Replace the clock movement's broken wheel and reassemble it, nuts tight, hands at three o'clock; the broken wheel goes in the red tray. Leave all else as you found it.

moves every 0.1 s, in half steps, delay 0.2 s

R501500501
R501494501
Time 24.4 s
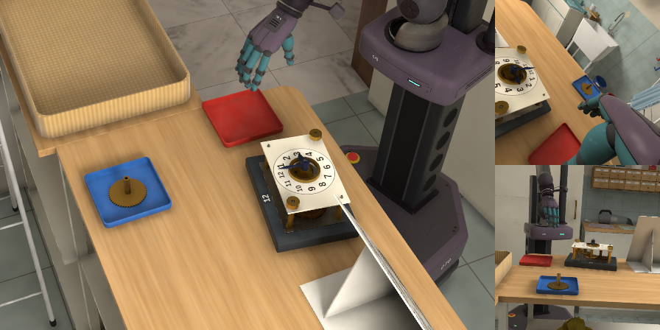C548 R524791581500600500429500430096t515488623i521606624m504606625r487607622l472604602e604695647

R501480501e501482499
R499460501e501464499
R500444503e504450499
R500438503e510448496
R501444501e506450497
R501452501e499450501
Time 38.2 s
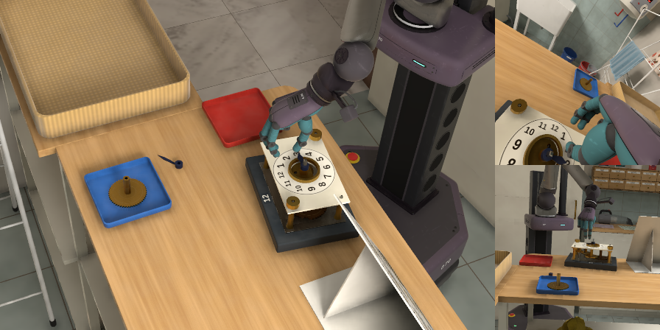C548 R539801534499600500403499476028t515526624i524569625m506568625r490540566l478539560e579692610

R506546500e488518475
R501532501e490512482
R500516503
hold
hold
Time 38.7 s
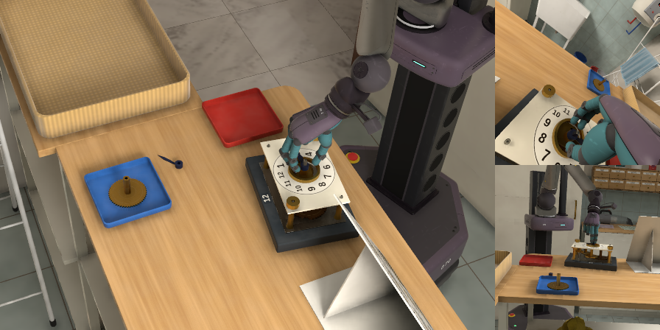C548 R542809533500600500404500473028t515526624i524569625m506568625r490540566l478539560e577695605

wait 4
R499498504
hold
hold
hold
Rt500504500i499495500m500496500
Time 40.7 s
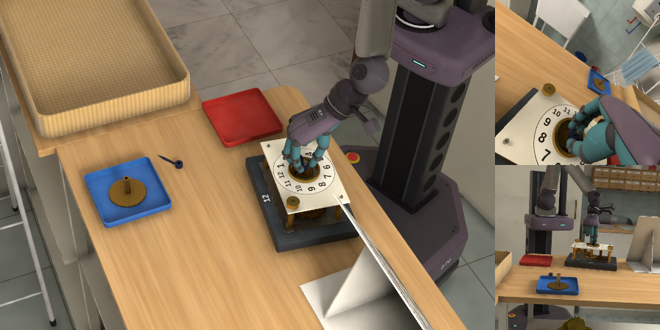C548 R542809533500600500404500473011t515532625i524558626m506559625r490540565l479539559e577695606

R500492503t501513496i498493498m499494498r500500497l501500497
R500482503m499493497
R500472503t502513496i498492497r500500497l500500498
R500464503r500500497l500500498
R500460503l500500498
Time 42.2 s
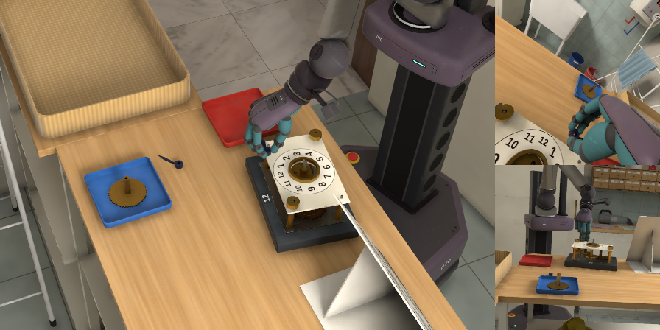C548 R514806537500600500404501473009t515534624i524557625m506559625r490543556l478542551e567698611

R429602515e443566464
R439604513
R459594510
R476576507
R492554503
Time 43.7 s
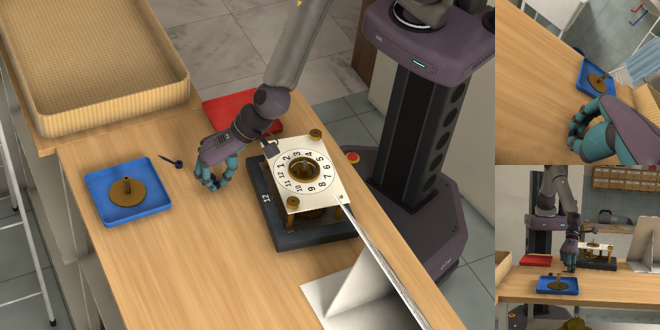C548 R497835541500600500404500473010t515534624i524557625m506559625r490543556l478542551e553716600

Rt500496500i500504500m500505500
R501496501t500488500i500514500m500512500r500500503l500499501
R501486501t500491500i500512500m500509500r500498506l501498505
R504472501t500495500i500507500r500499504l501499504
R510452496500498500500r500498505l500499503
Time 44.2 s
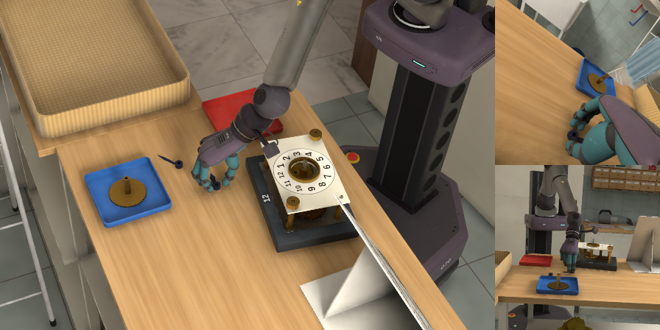C548 R497834540500600500404500473032t515523624i524570626m507571626r490542559l478540553e554716600

R522436486500496500500l500500502e514468525
R541424470500492500500r500498503
R555418455500488500500r500500502l501500502
R566414447500484500500r500500502
R570418443500484500500l500500502
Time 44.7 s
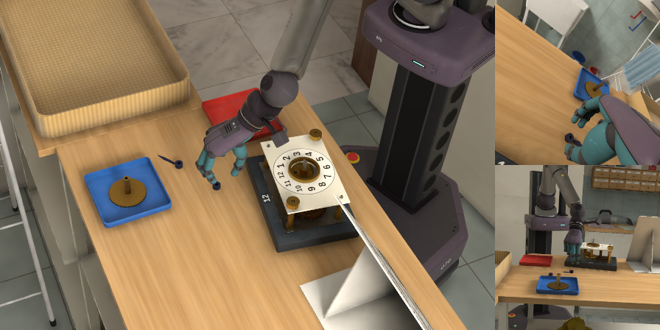C548 R502821536500600500405500469034t515522624i524571625m507572626r490540565l478540557e558708605

R577426438500484500500l500500502
R581438434500484500500e525482497
R588452430500482500500e521490487
R590464428500484500500e518498479
R588478430500484500500
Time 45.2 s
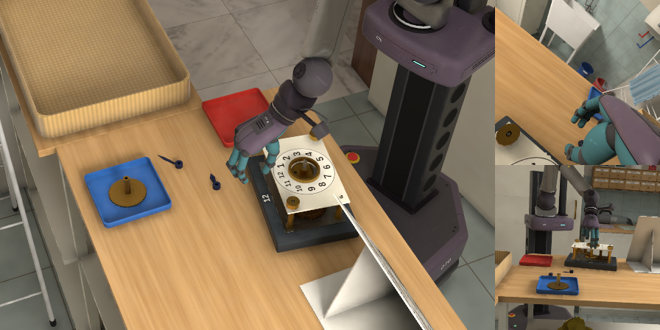C548 R521805520499600500410499456034t515522624i524571625m507572626r490540566l478539559e565702605

R580492435500486500500
R556516457
R529536478
R508540494
R503534500
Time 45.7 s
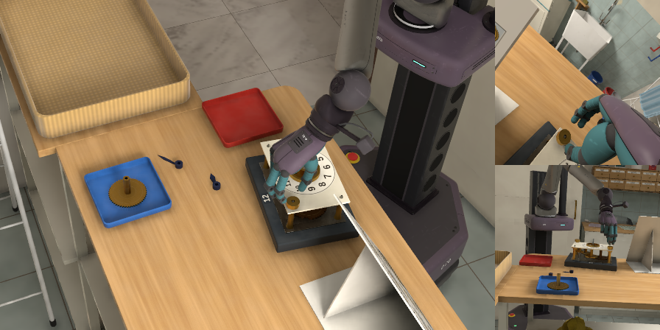C548 R534806509499600500414499450034t515522624i524571625m507572626r490540566l478539559e568704598

R500518503
hold
R500500503
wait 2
R502498533
R506498554
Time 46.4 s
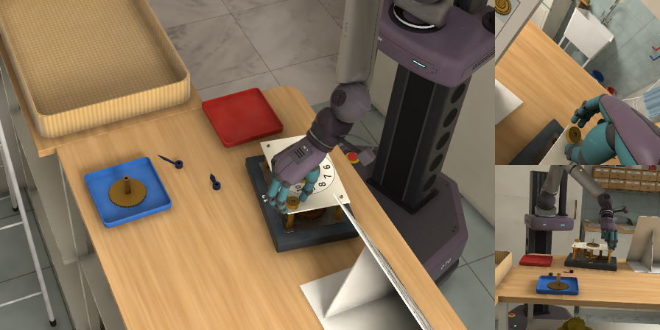C548 R535810509499600500414499450034t515522624i524571625m507572626r490540566l478539559e568706596

R512498531
R518498487
R533500452i499496499e498524470
R539500443i500495499
R504500453
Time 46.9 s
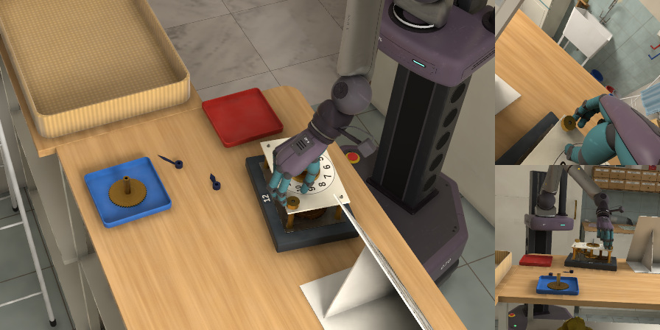C548 R536810512499600500413499450036t515522624i524575626m507572626r490540566l478539559e570704596

R464498465m500495499
R448498496i500501500
R461498526m500499500
R471498541
R472498546500500500500
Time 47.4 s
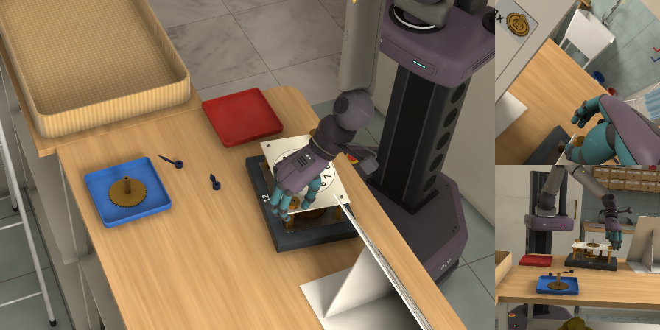C548 R533811504500600500414500450034t516522625i524571625m506571625r490540566l478539559e567708594

R495498554t494503499
R526498556t494507499e516468527
R546498522
R542498480t500501500
R539498449t501499500
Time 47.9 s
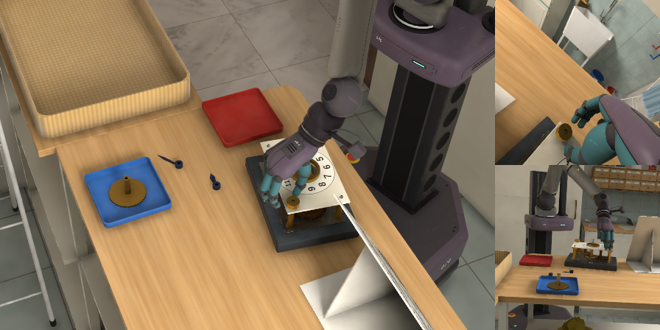C548 R534810515500600500414500450033t514523624i524571625m507571626r490540566l478539559e569703599

R540500441
R504498453i500495500
R464498465i500498500m500496499
R449498498i501500500m500497499
R461498526i500501500m500500499e482500519
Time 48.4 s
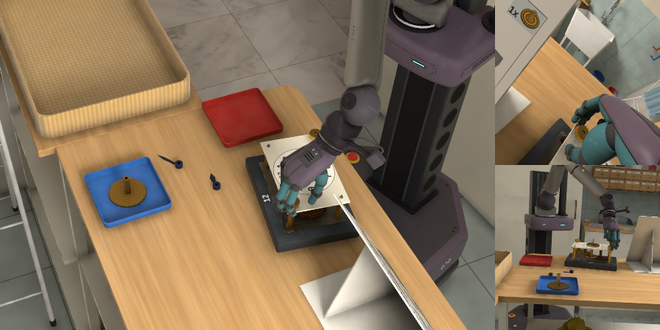C548 R538810505500600500414500450034t514522624i523571625m506572626r490540566l478539559e569707593

R471498541e486490526
R472498546t497502500m500501500e488490527
R495498554
R526498553t495507499
R546498522
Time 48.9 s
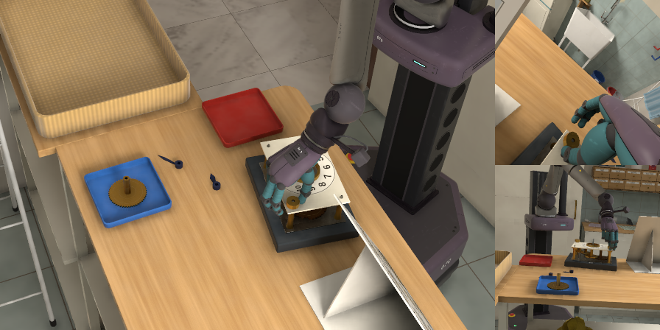C548 R531810511500600500414500450037t516519625i524571625m506572625r490540566l478539559e566706598

R542498480t500501500
R538500450
R539500443t501499500
R502498452i501495499
R463498467i500498500m500496500
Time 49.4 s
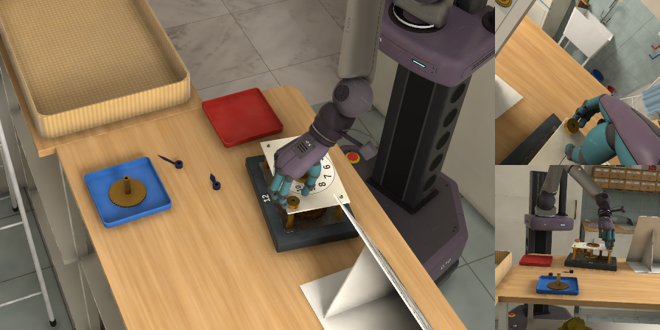C548 R537810510499600500413500450036t514523624i523574626m506574625r490540566l478539559e570705595

R449498498m500497500e469520503
R462498527
R474498541
R471498544i500501500
R494498552t495504500
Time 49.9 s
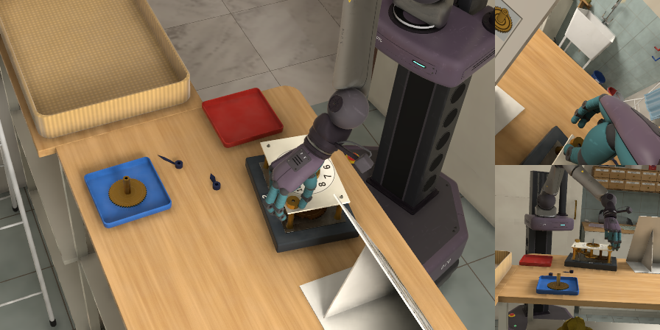C548 R533810506500600500414500450036t519520624i524571625m506571626r490540566l478539559e566707595

R526498553t495507500
R546498522
R542498480t500501500
R536498451t501499500
R539500443i501497500
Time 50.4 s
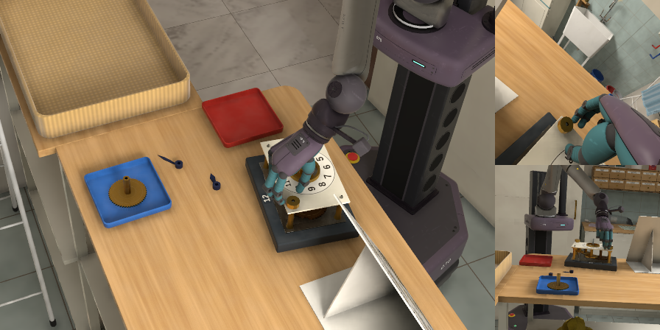C548 R535810514499600500413499450034t514523625i523573626m506571625r490540566l478539559e569703598

R504498453i500495500e487528473
R464498465i500498500e470532485
R449498498m500497499
R461500526m500500499
R474498541i500501500
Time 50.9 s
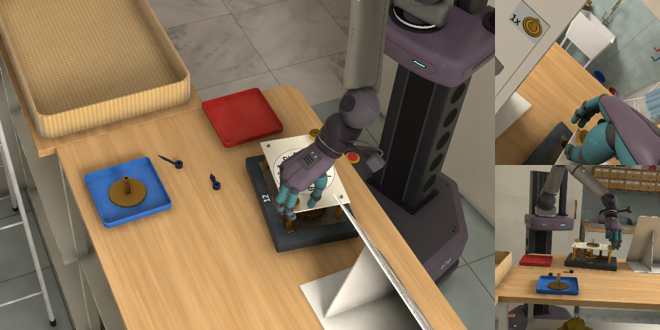C548 R535810504500600500414500450034t515522625i524571626m506571626r490540566l478539559e567709593

R468498541m500501500
R468498530t494503499
R478498517t494507499
Rt496509498
Rt499505499
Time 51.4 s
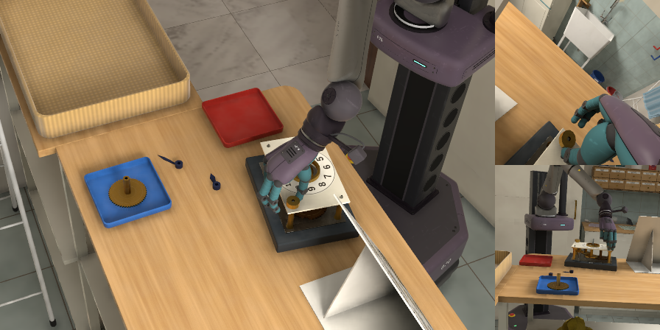C548 R529810510500600500414500450039t515517625i524571626m506572625r490540566l478539559e565707597

Rt501500500
Rt502498501
hold
R501498501t502499500
hold
Rt502500500
hold
Rt503500500
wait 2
R527498527
R550498540
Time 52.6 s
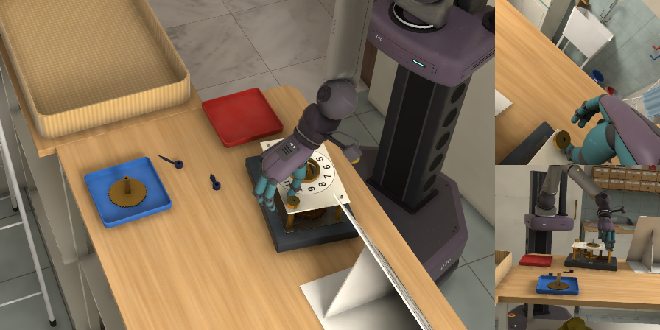C548 R529810510500600500414500450034t514522624i524572626m506572625r490540566l478539559e565706597

R555498521
R541498481t499500500e510506484
R536500451e500522469
R538500444i500495499
R504498453i500494499m500499500
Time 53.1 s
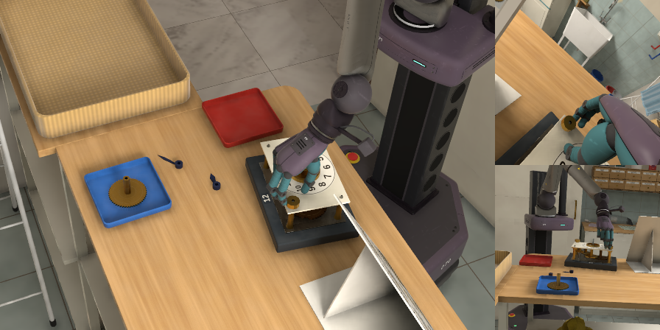C548 R536810512499600500413499450037t516522624i523576626m506572625r490540566l478539559e569704597

R464500465i500498499m501495499
R446500498m500496499
R461500526i500501500m500499500
R471496541
R474496544t497501500
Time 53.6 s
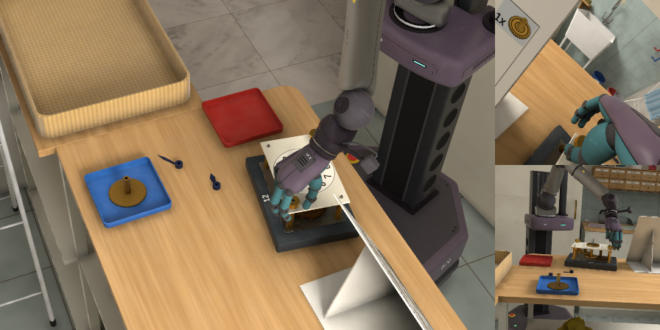C548 R533810505500600500414500450035t518521624i524571625m506571625r490540566l478539559e567708594

R495498554t495503499e502480530
R526498553t494506499
R546498522
R541496478t500501500
R538498450
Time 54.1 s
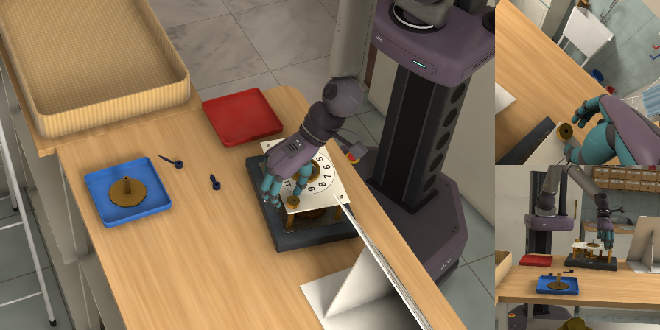C548 R534810514500600500413500450034t514522624i524571625m506571625r490540566l478539559e569703599

R540500441t502499500
R504500453i501495500
R464500465
R449498498i500499500
R461498526i500501500e479500519
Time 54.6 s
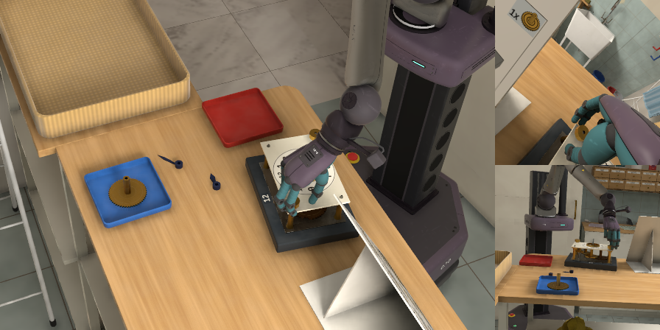C548 R537810504500600500414500450034t515522624i524571625m506572625r490540566l478539559e569707593

R474498541
R474498544
R495498554t495503500
R525498555t494506500
R544498524t497505500
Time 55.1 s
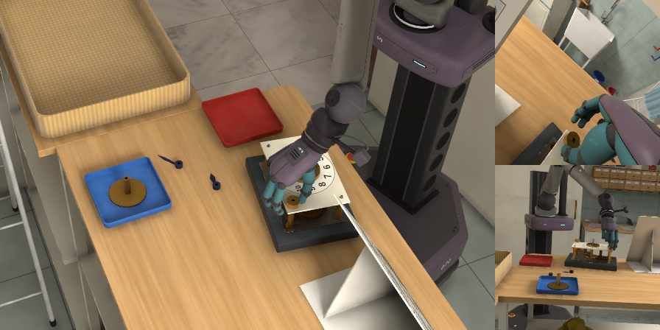C548 R531810509500600500414500450039t518517625i524571625m506571625r490540566l478539559e566706598

R542498480t500501500
R538498450
R540500441t501499500i500496499
R504498450i500494499e487530473
R464498465i500498500e470534485
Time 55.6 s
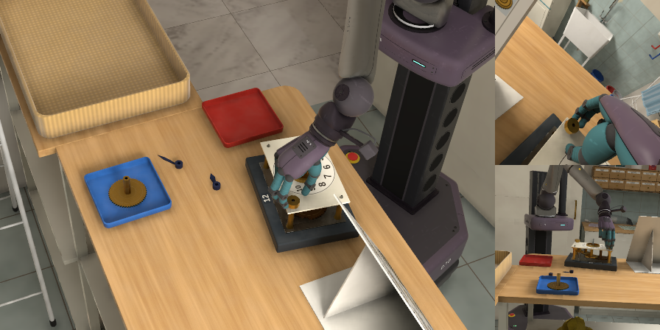C548 R537810510499600500413500450036t514523624i524574626m506573626r490540566l478539559e570705595

R449498498m500497499
R462498527i500501500
R474498541
R471498544
R494498552
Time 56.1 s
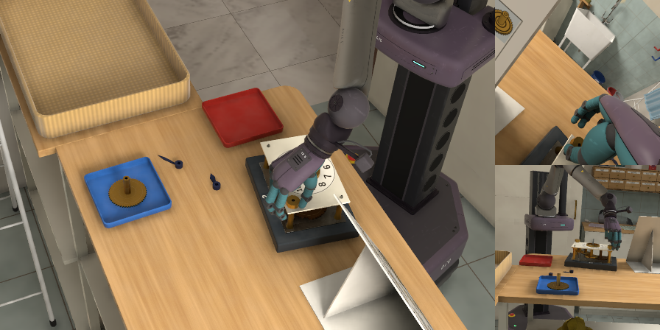C548 R533810507500600500414500449036t519520625i524571625m506571625r490540566l478539559e567707595

R526498553t495506499
R546498522
R542498480t500501500
R538500450e501520467
R539500443i500496500e498526465
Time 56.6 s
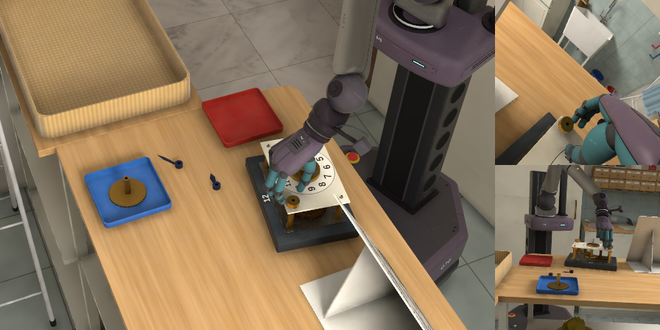C548 R535810514499600500413499450034t514523624i524573625m506571625r490540566l478539559e570703598

R504498453i500495500
R464498465
R449498498i500501500
R462498527i500501500
R474498541
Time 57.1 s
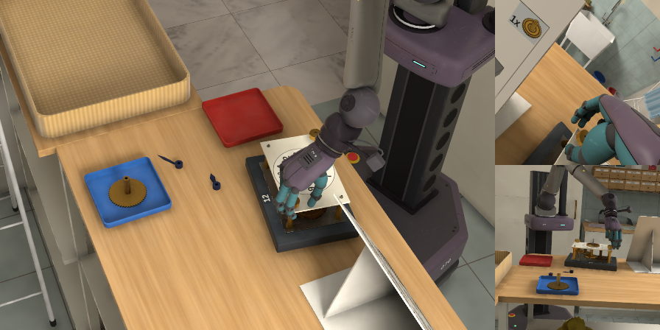C548 R536810504500600500414500450033t514523624i524570626m506571625r490540566l478539559e567708593

R468498541
R469498529
R479498516t495506499
Rt497508499
Rt499506499
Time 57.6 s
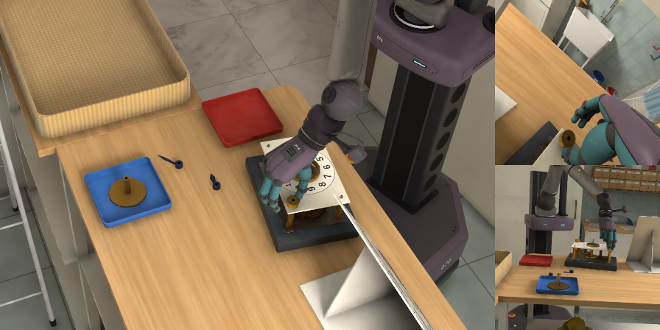C548 R529810510500600500414500450039t515518625i524571626m506571625r490540566l478539559e566706597

Rt501503500
R506498506
R526498525t502500500
R547498540e521472518
R551498519t501498500
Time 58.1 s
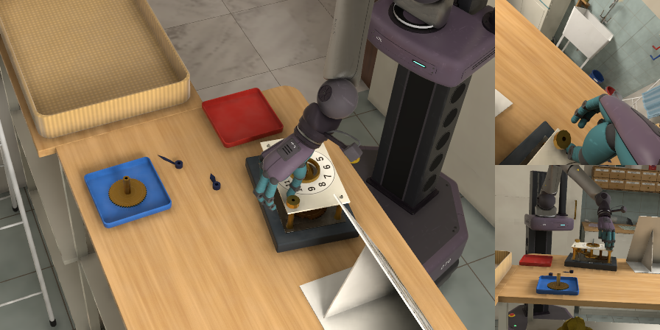C548 R529810511500600500414500450032t513525624i524571626m506571625r490540566l478539559e567705598

R541498481
R538500450
R539500443i500495499
R504498450i500494499
R464498465i500498499
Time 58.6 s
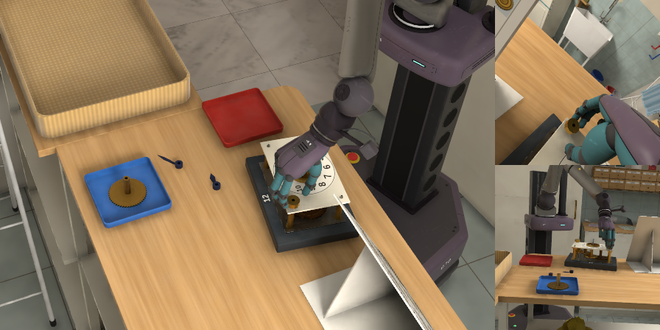C548 R538810508499600500413500450036t515523624i524572626m506576626r490540566l478539559e570705595

R449498498i500501500
R459500527
R471498541e486490526
R471498544
R495498554
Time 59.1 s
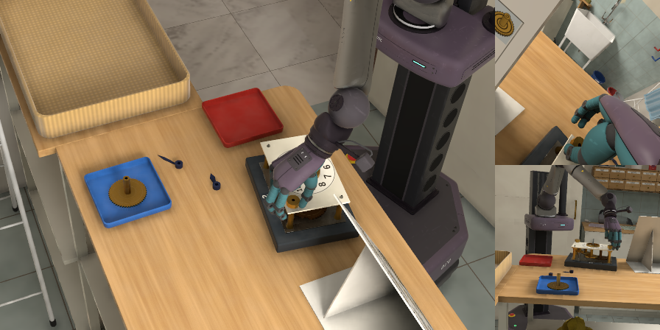C548 R533810507500600500414500449037t519520625i524571625m506571625r490540566l478539559e567707595

R527498555t495506499
R546498522
R542498480t500501500
R538498450i500499500
R540500441e501526465
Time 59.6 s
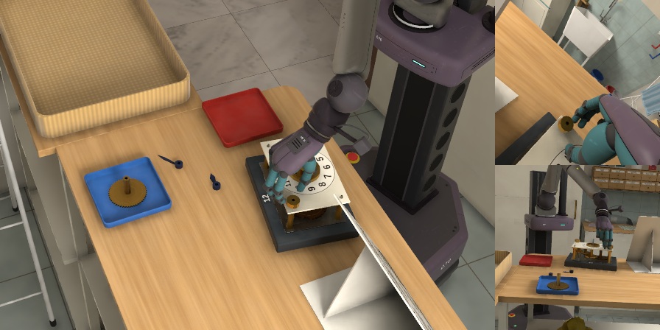C548 R535810514499600500413499450035t514523624i523573625m506571625r490540566l478539559e569703598

R504498450i500494499
R464500465i500498500
R449498498i500500501
R462498527i500501500
R474498541
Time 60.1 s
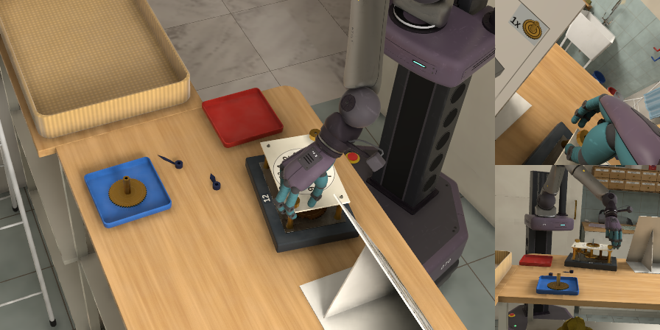C548 R536810504500600500414500450033t515523624i524570625m506571625r490540566l478539559e567708593

R471498544
R494498552
R525498555t495506499e517468528
R546498522e517482508
R542498480t500501500
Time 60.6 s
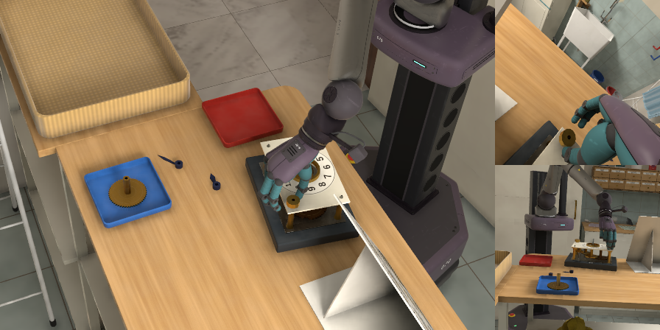C548 R531810512500600500414500450035t515521625i523571625m506571625r490540566l478539559e568704599

R539498449t501499500
R540500441
R505498452i501495500
R464498465
R448498499i500500501
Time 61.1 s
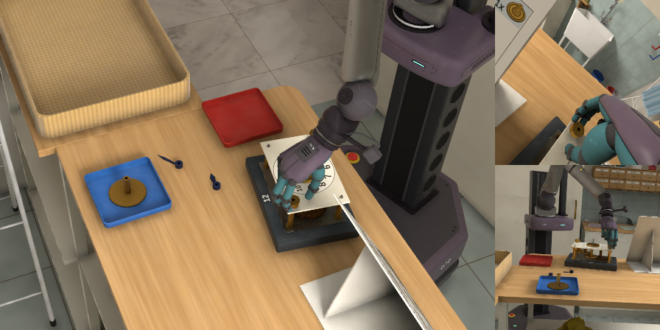C548 R539810507500600500413500450036t515522624i523572625m506575626r490540566l478539559e570706594

R459500527i500501500
R472498543
R474498544
R496498552t496504500e500478528
R529498551t498506500e516470527
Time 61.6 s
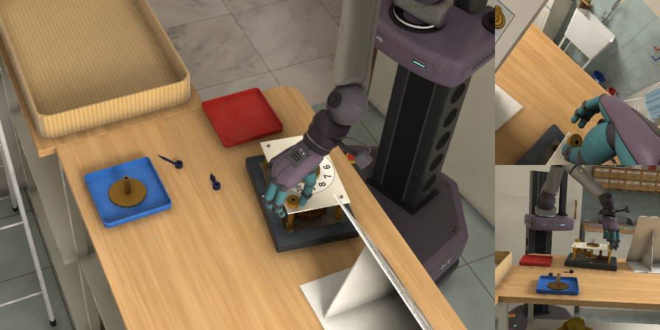C548 R532810508500600500414500450039t517518625i524572625m506571625r490540566l478539559e567706597

R547498521e518482507
R542498480t501500500e511504483
R538498450
R537500444i500495500
R504500453i499495500m500499500
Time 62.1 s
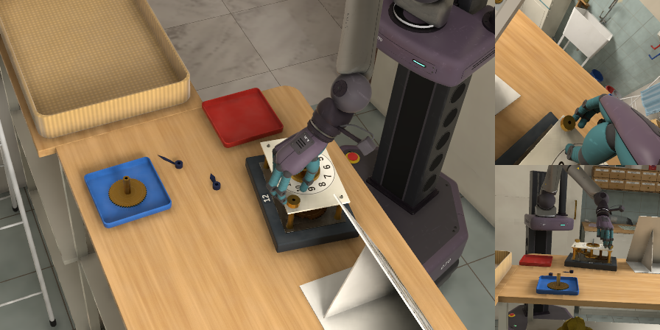C548 R536809512499600500413499450036t515523625i524576626m506571625r490540566l478539559e569704597

R463500467i500499500m500495500
R446498498m500497500
R464498526m500499500
R496498535
R512498531
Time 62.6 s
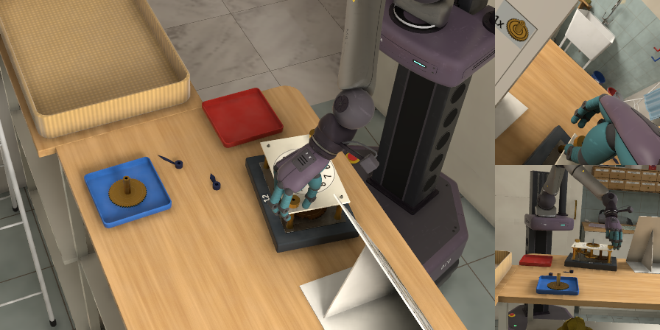C548 R533810505500600500414500450036t518520625i524571626m506571626r490540566l478539559e567708594

R512498517t498503499m500501500
hold
hold
R503498503
hold
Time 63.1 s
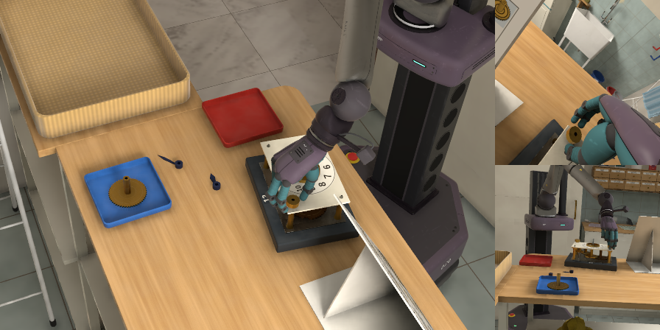C548 R535810509500600500414500450034t515523624i524571626m506572625r490540566l478539559e568705596

Rt500503501i500494500m500495500
R500498503
Rt500504500i500494500m500495500
Rt500506500i500494500m500494500
Rt500506500i500494500m500495500
Rt500502500i500493500m500494500
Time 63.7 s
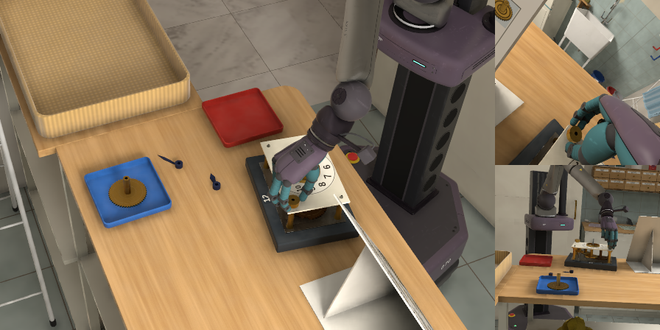C548 R535810509500600500414500450024t515526625i524565626m506566626r490540566l478539559e568705596

Rt500505499i499497499m500497499
Rt501513496i498495498m500494497r500500498l501500498
Rt502521493i498492496m500492495r500500497
Rt502521493i498490497m500491496l501500497
R500498503500494500500t502521493i498489496m499489495r500500497
